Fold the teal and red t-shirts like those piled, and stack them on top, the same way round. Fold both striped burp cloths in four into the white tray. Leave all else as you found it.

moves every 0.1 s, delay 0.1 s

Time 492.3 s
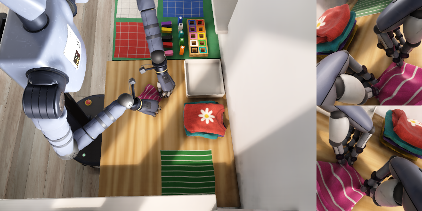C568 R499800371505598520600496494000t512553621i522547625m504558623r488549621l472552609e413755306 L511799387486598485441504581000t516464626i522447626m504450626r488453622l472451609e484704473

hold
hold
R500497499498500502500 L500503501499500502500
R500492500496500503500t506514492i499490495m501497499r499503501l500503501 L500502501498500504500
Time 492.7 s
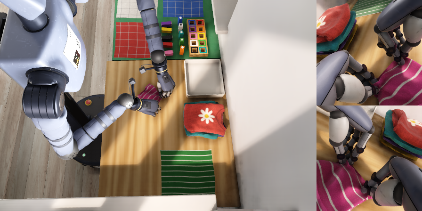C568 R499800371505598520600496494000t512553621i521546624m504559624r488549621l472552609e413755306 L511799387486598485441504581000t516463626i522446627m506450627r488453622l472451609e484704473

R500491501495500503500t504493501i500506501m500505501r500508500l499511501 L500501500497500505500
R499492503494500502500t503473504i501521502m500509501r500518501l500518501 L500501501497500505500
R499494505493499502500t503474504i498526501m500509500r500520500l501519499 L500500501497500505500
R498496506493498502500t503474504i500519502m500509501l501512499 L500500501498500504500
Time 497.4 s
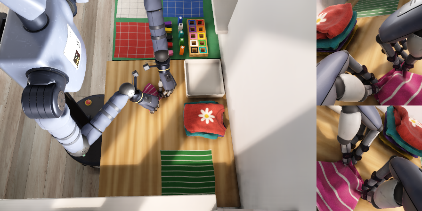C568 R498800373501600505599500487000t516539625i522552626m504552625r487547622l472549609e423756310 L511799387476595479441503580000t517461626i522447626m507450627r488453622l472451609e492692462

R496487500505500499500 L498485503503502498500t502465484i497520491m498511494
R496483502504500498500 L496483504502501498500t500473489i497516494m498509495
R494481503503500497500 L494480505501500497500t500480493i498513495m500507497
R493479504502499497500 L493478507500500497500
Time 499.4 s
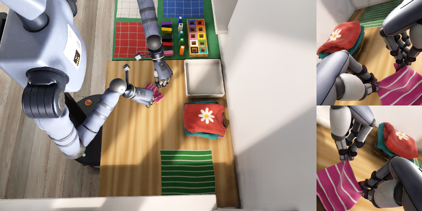C568 R493783375507599513599494489000t514543624i522552626m504546623r487547622l472549609e419756307 L507781393486597481440507580000t519459626i522445627m508453626r488453622l472451609e480693486

Lt498481493i499515495m497504498
Lm498504498
hold
hold
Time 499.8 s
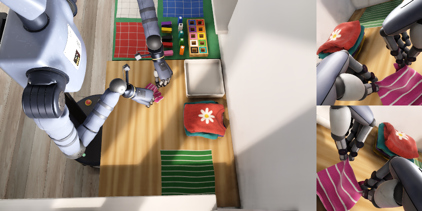C568 R493783375507599513599494489000t514543624i522552626m504546623r487547622l472549609e419755307 L507781393486597481440507580000t519459626i524445627m504455625r488453622l472451609e480693486

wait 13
R500486501500499499500 L499484501499500499500
R500471502499498498500 L499469502498499498500
R500466504498498497500 L498464503498498497500t498479492i496516494
R500468505497497497500 L497466505498497497500t498481493i496515495
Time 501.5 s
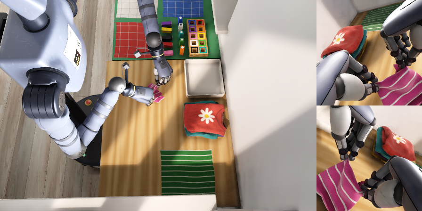C568 R493777376508599513599493491000t514543624i522552626m504546623r487547622l472549609e420756308 L507774393487597479440509579000t519460626i524445627m504455625r488453622l472451609e478690489

R501469505497496497500 L498467506498496497500
R502470504497496497500e518501507 L498469506497496497500
R503471505497495496500 L499471507497495496500
R504472507497494496500 L500472509497494496500
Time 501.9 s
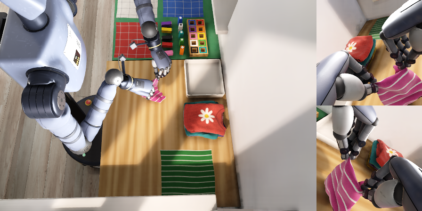C568 R494764378513599509599488496000t514543624i522552626m504546623r487547622l472549609e426756312 L506760395493597476436514575000t517460626i520445627m504455624r488453622l472451609e472687496

R507473508498492496500 L502474511498493496500
R510474509498491496500 L504475512498492496500
R513476510497490496500 L506476513497490496500
R515477511498489496500 L507476515497489495500
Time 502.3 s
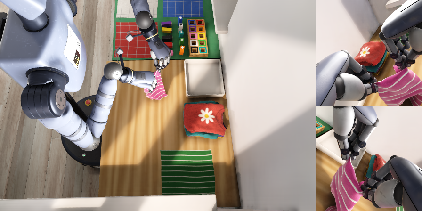C568 R497752381518598507598481507000t514543624i522552626m504547623r487547622l472549610e435756316 L507749399502596472430521568000t517460626i520445627m504456624r488453622l472451609e465687503

R516477512498488495500 L507478516498488495500
R516479512498488495500 L507480516498488495500
R510488507499493497500 L505488510
R504496502 L502496503500498499500
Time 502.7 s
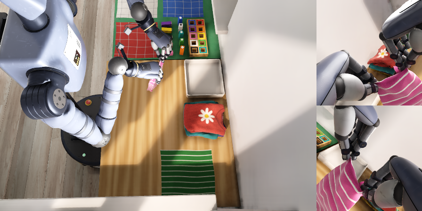C568 R504742386523597507594475525000t513543624i522552626m504547623r487547622l472549609e446753319 L511739406514594470421529554000t517460626i520445627m504456624r488453622l472451609e456687508

L501500500500499500500
L500500499
hold
hold
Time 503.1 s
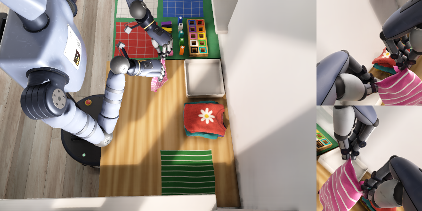C568 R505741387524597508593475526000t513543624i522552626m504547623r487547622l472549609e447753319 L511738407516594470420530551000t517460626i520445627m504456624r488453622l472451609e456687509

hold
hold
hold
hold
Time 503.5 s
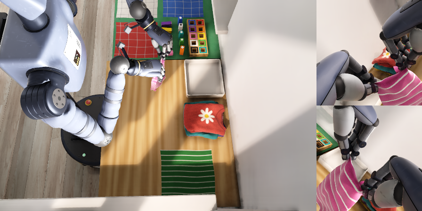C568 R505741387524597508593475526000t513543624i522552626m504547623r487547622l472549610e447753319 L511738407516594470420530552000t517460626i520445627m504456624r488453622l472451609e456687509

hold
hold
hold
hold
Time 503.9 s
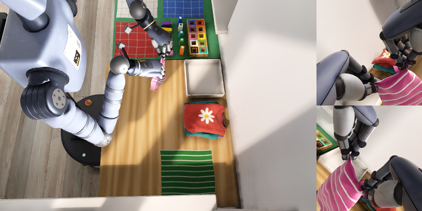C568 R505741387524597508593475526000t513543624i522552626m504547623r487547622l472549610e447753319 L511738407516594470420530552000t517460626i520445627m504456624r488453622l472451609e456687509

hold
hold
hold
hold
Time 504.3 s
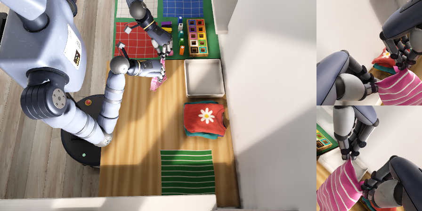C568 R505741387524597508593475526000t513543624i522552626m504547623r487547622l472549609e447753319 L511738407516594470420530552000t517460626i520445627m504456624r488453622l472451609e456687509

hold
hold
hold
hold
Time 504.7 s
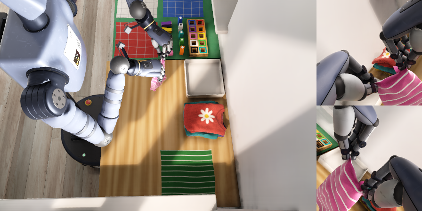C568 R505741387524597508593475526000t513543624i522552626m504547623r487547622l472549609e447753319 L511738407516594470420530552000t517460626i520445627m504456624r488453622l472451609e456687509

R514494507499495497500e518492495 L510493508500496497500
R528487513499491495500e538482489 L521487515499492495500
R534485514499490495500e546475485 L527485517498490495500
R535487514499491495500e539477489 L528487516498491495500
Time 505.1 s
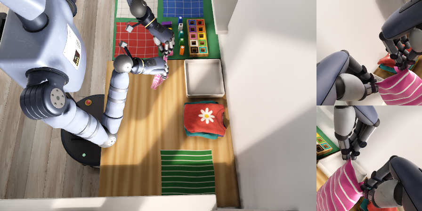C568 R511738390527596509590471533000t513543624i522552626m504547623r487547622l472549609e455749317 L516735410521593470418533547000t517460626i520445627m504456624r488453622l472451609e454687510

R535489512499491495500e528482495 L528488514499491494500
R533490511500492495500e520486499 L527489513499492495500
R533492510500493494500e516487499 L528492511500493495500
R535495509500494494500 L530495509500494495500
